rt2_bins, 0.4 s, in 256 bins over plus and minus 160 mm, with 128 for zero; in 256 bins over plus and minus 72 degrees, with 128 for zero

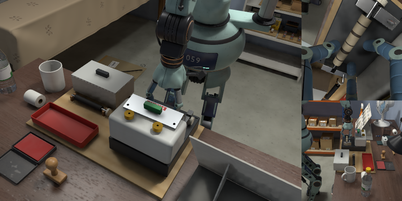R 391 -42 108, 0 0 -100, 98 -20 0, 44, tips 0 -30 146, 26 15 146, -26 15 147. Base. Camera 997 74 648, -73 -20 -65, -30 95 5

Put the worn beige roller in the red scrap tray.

0 128 128 111 128 128 128 176 128 128 128 128 128 128 128 128 128 128 128 128
